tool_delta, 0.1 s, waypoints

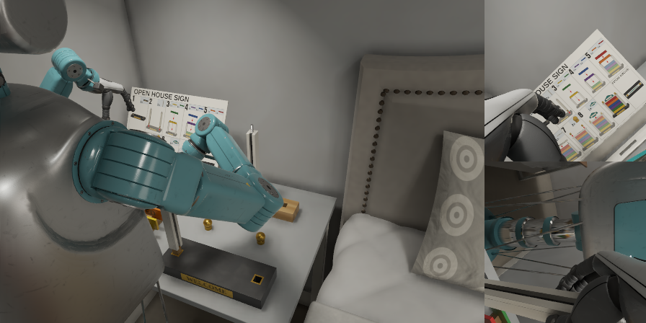R -249 617 792, -58 77 27, -41 1 -91, 24, tips 16 26 124, 24 65 125, 6 65 126. L -409 490 1023, 0 100 0, -42 0 -91, 96, tips 15 12 123, 21 -106 124, 4 -106 125. Base. Camera 1613, -3 55 83, 100 6 0

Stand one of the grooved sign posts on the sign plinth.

R515500519502500501485t503527490i498486496m499486495 L500500500
